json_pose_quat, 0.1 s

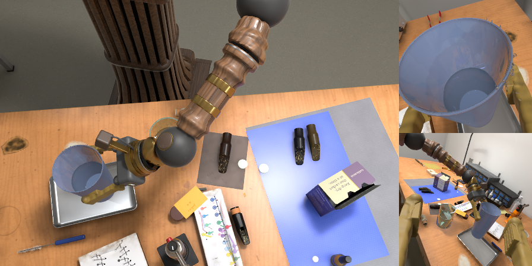R 382 -114 1258, 38 92 -11, 93 -37 5, 100. L 639 122 1056, 26 -83 -50, -95 -30 0, 86. Camera 787 382 1774, -36 -8 -93, -19 98 -1
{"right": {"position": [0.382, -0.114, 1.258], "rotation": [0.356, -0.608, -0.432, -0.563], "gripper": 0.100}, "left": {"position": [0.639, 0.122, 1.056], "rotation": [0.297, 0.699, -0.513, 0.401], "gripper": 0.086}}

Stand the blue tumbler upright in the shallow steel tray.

{"right": {"position": [0.382, -0.113, 1.258], "rotation": [0.355, -0.609, -0.433, -0.562]}, "left": {"position": [0.644, 0.097, 1.034], "rotation": [0.303, 0.691, -0.522, 0.397], "gripper": 0.073}}
